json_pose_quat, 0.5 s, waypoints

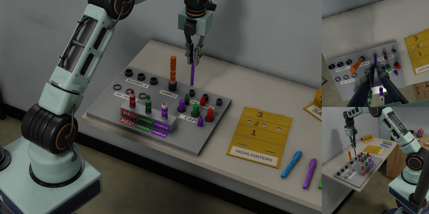R 634 56 184, 1 0 -100, 32 -95 0, 10. Base. Camera -453 -878 1270, 52 52 -67, 71 -70 0
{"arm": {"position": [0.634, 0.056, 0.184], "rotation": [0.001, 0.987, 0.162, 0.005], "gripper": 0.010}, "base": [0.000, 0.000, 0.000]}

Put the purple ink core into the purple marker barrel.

{"arm": {"position": [0.538, 0.034, 0.246], "gripper": 0.007}}
